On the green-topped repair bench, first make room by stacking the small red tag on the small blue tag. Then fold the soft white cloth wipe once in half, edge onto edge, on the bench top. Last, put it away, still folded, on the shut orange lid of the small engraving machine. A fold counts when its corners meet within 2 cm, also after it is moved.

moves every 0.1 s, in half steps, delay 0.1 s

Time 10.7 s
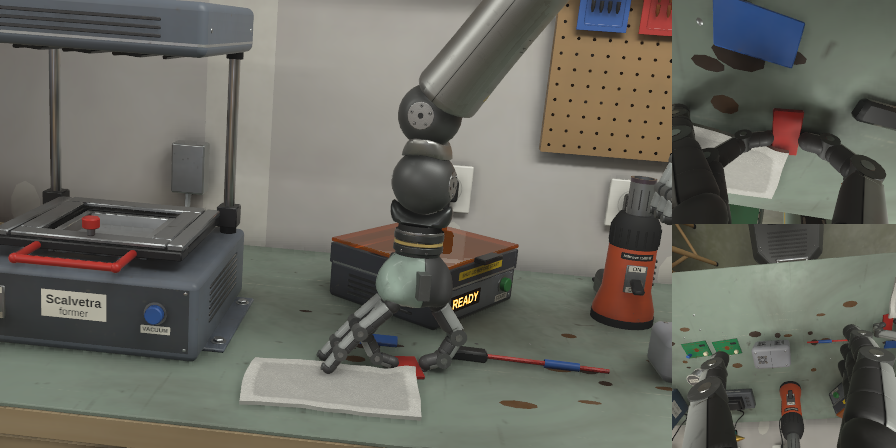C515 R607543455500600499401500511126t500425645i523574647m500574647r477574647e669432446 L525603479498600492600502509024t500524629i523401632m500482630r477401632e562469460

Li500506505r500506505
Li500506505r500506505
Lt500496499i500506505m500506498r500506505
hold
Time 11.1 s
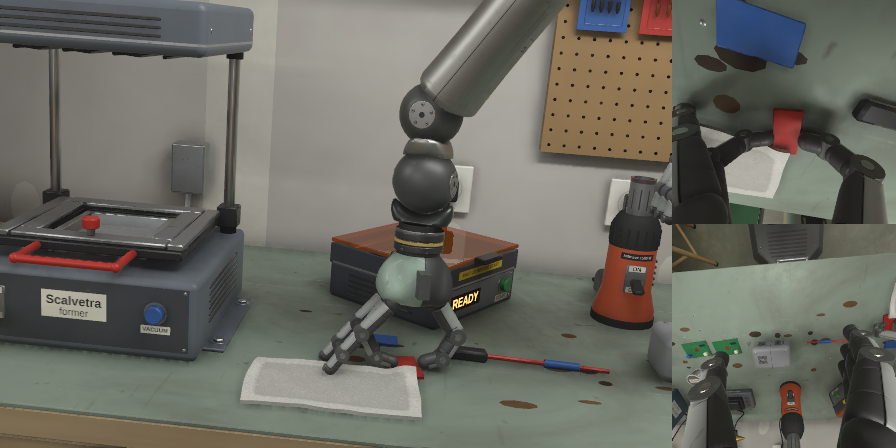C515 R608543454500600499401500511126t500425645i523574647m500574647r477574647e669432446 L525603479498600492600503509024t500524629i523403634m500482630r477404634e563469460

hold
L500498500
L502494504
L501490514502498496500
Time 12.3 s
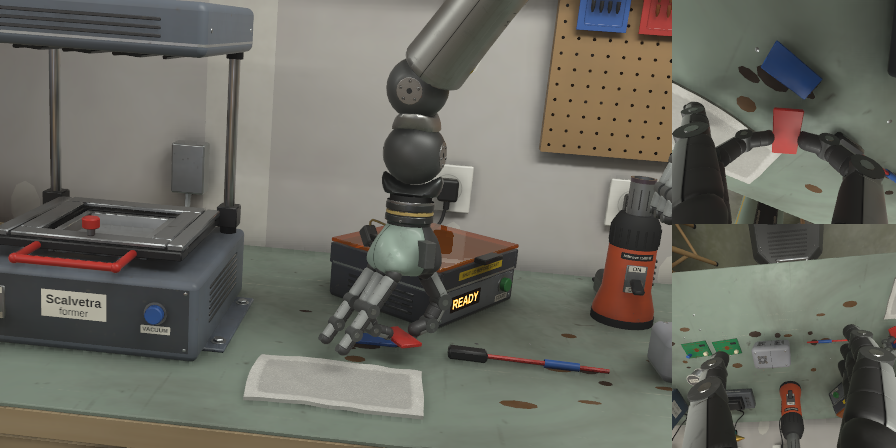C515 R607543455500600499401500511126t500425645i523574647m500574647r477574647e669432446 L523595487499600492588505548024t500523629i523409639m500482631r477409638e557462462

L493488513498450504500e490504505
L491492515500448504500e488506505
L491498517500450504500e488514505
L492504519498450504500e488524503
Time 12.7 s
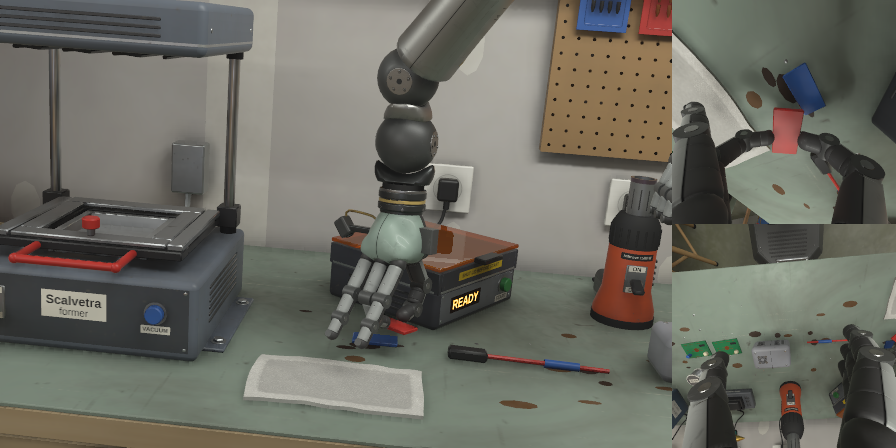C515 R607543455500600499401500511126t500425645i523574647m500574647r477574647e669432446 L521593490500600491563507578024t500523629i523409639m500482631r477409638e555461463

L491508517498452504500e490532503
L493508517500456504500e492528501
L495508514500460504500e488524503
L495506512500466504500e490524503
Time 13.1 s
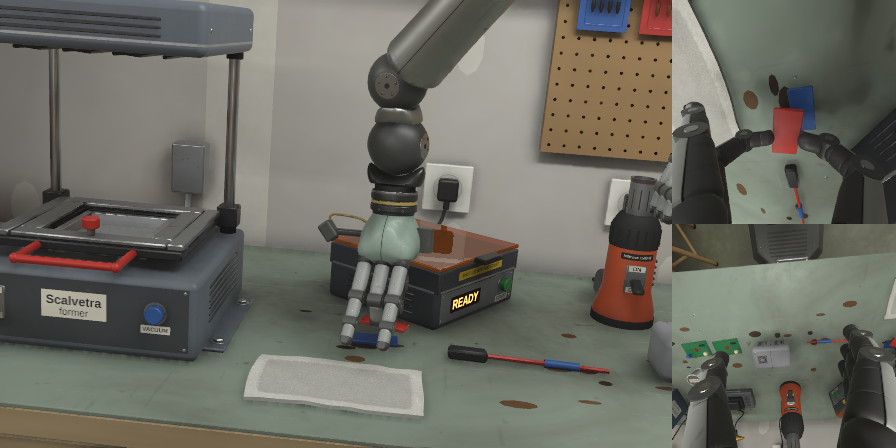C515 R607543455500600499401500511126t500425645i523574647m500574647r477574647e669432446 L519595495500600490532509594024t500523629i523409639m500482631r477409638e554466463

L495504509500474502500
L499502506500480502500
L498502504500484502500e492510501
L500500502500490500500
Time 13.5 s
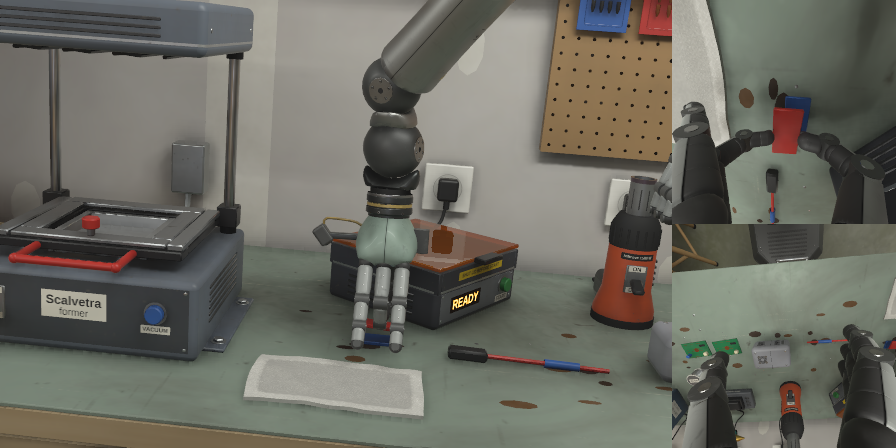C515 R607543455500600499401500511126t500425645i523574647m500574647r477574647e669432446 L518596497500599490513510599024t500523629i523409639m500482631r477409638e552469464

hold
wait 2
L500500498
L498504500e498516498
L498506502500502500500e498522498
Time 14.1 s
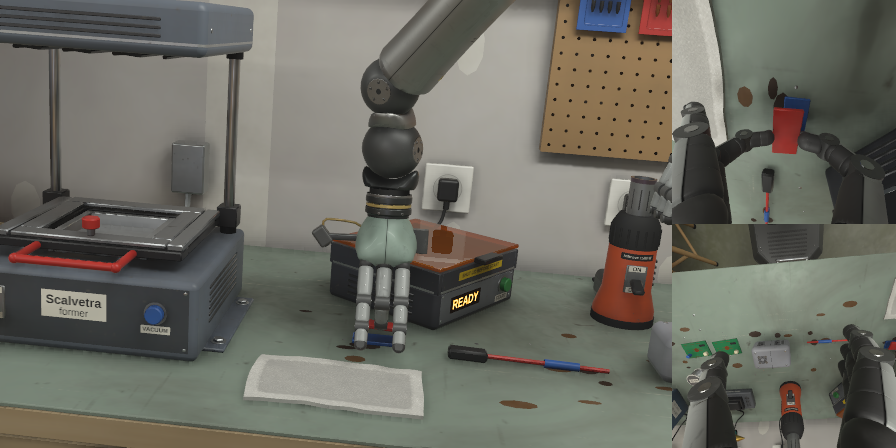C515 R607543455500600499401500511126t500425645i523574647m500574647r477574647e669432446 L518597497500599490510510599024t500523629i523409639m500482631r477409638e551470464

L500506504e496520498
L500506504502502500500e498520498
L500506504502502500500e496516498
L500508502500502500500e488512501
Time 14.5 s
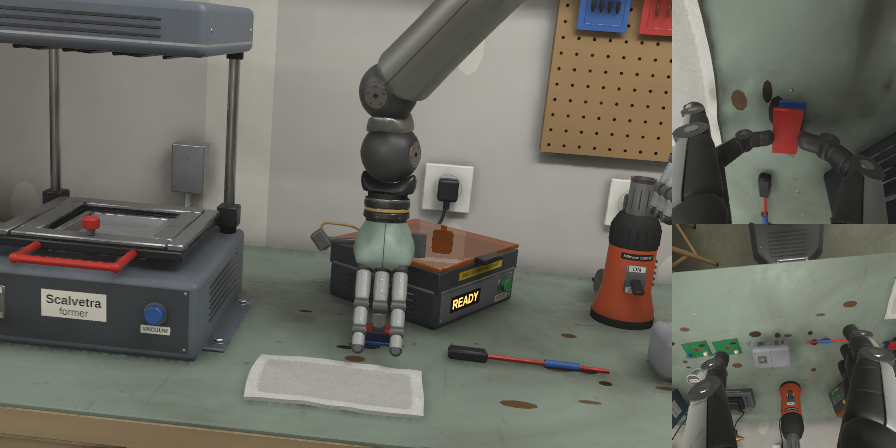C515 R607543455500600499401500511126t500425645i523574647m500574647r477574647e669432446 L518598499500599490511510599024t500523629i523409639m500482631r477409638e552474463

L500508502
L500508502
L500508500
L500508498
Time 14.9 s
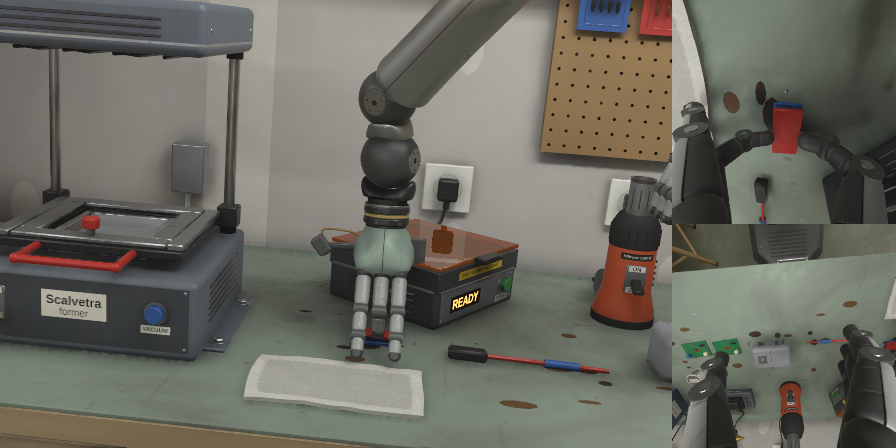C515 R607543455500600499401500511126t500425645i523574647m500574647r477574647e669432446 L518601500500599490512510599024t500523629i523409639m500482631r477409638e550476463

L500496496
L502494496
hold
hold
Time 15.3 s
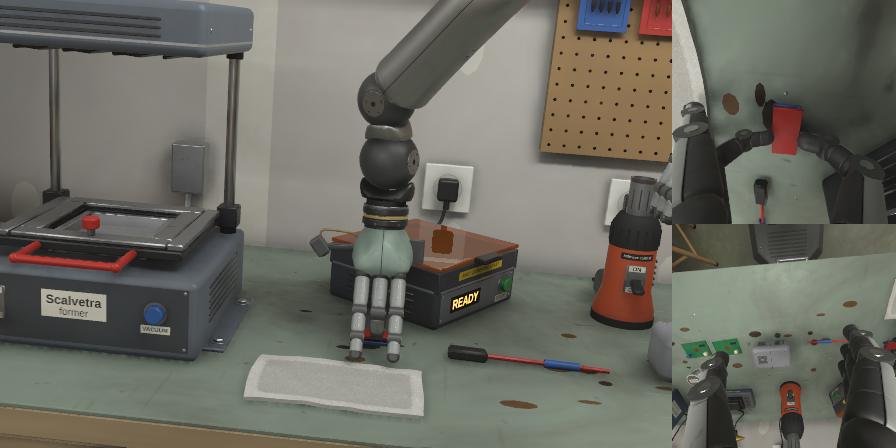C515 R607543455500600499401500511126t500425645i523574647m500574647r477574647e669432446 L518601500500600490512510599024t500523629i523409639m500482631r477409638e550476463

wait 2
Lt500497499m500505498
Lt500499499m500502499
Lt500501500m500499500
hold
Lt500502500m500498500
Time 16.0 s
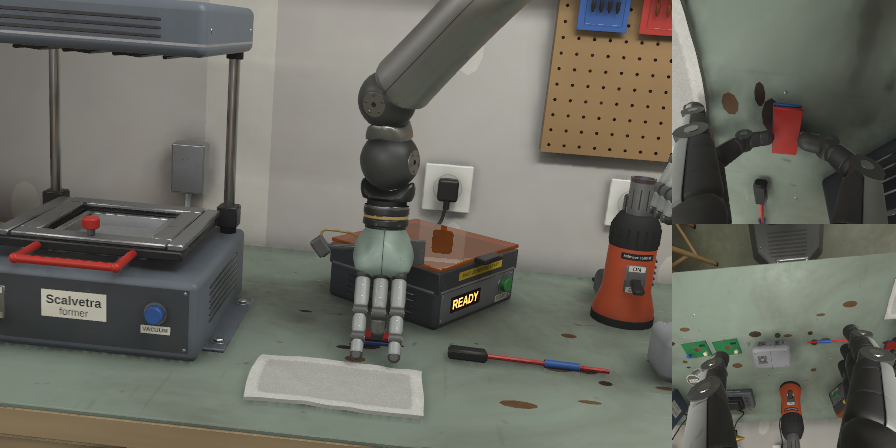C515 R607543455500600499401500511126t500425645i523574647m500574647r477574647e669432446 L518601500500599490512510599024t500523629i523409639m500482631r477409638e550476463

Lt500503500i500496497m500495500r500496497
Lt500506500i500494496m500492500r500494495
Lt500507501i500492493m500491500r500492493
Lt500505500i500492493r500493494
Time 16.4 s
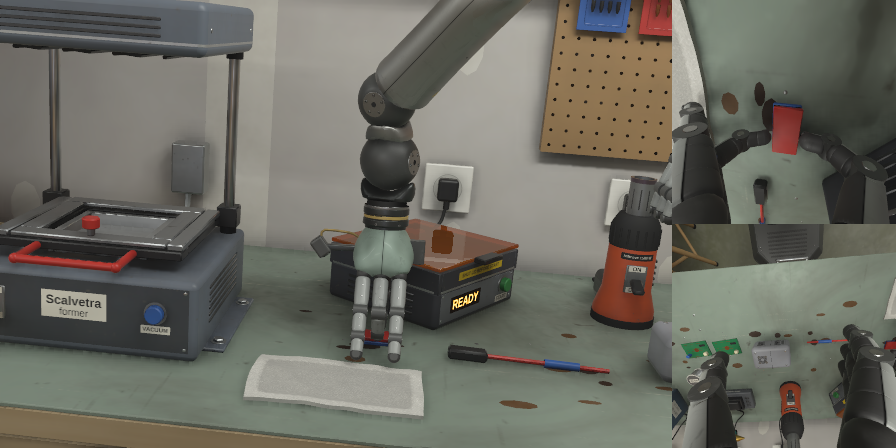C515 R607543455500600499401500511126t500425645i523574647m500574647r477574647e669432446 L518601500500599490512510599031t500526629i523407637m500478631r477407637e550476463

Lt500502500i500493494r500493494
Lm500499499
Lr500494495
Li500499499r500494495
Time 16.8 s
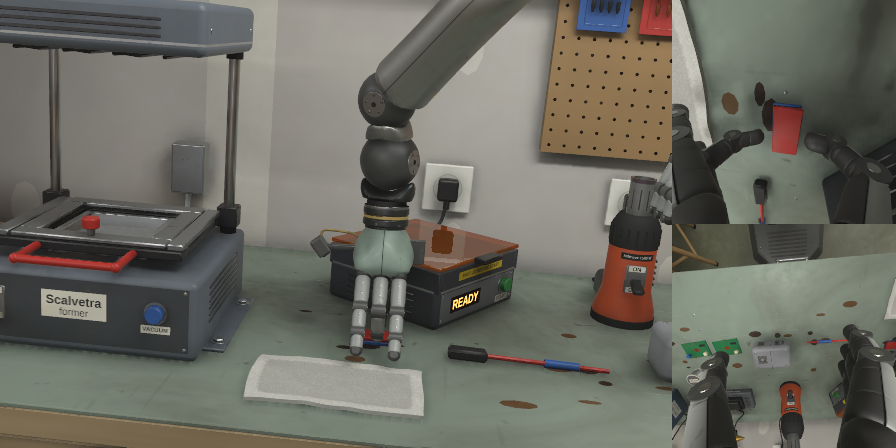C515 R607543455500600499401500511126t500425645i523574647m500574647r477574647e669432446 L518601500500599490512510599041t500530629i523399630m500472631r477403634e550476463

Lr500496496
Lr500497497
hold
L500496498r500499499
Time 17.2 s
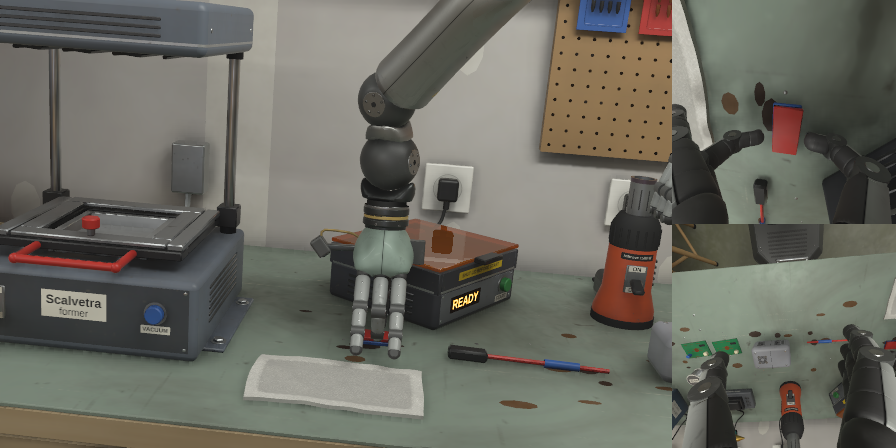C515 R607543455500600499401500511126t500425645i523574647m500574647r477574647e669432446 L518601500500599490512510599041t500530629i523398629m500472630r477399630e550476463

L500490498
L500484496
L499476494502500500500
L499468492506500501500
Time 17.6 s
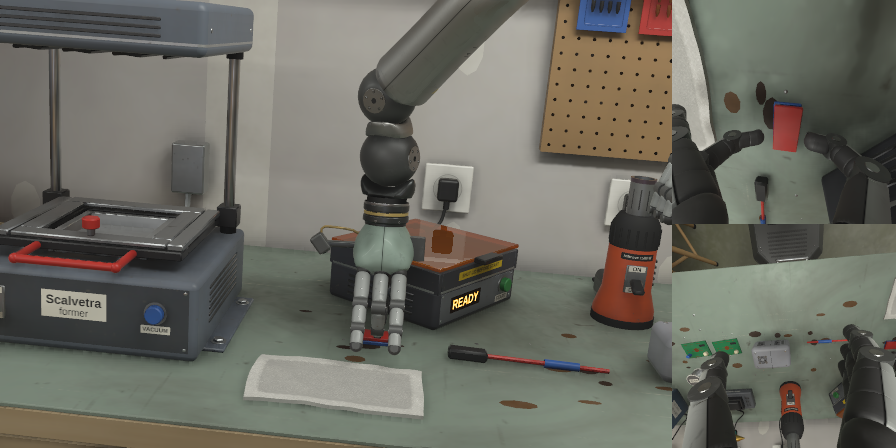C515 R607543455500600499401500511126t500425645i523574647m500574647r477574647e669432446 L518599500500599490512510599041t500530629i523398629m500472630r477398629e551475463

L497460486508502501500
L494458482510502501500
L494464482512500499500
L495472486510500499500
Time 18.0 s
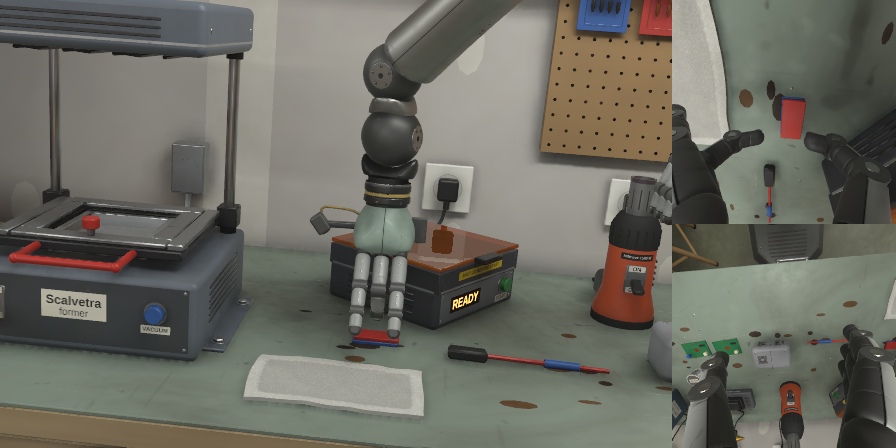C515 R607543455500600499401500511126t500425645i523574647m500574647r477574647e669432446 L517592498500600496513504599041t500530629i523398629m500472630r477398629e557468462

L497484490
L500494496
hold
hold
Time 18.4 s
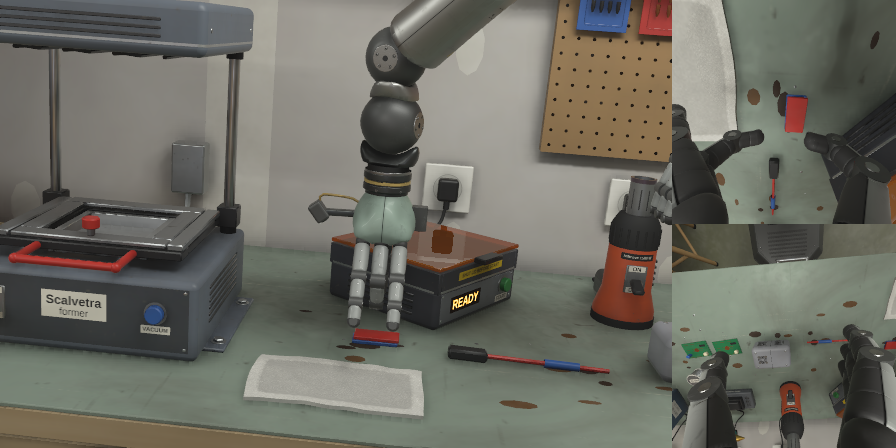C515 R607543454500600499401500511126t500425645i523574647m500574647r477574647e669432446 L517588496500600501513499599041t500530629i523398629m500472630r477398629e560465461

hold
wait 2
L502500496
hold
hold
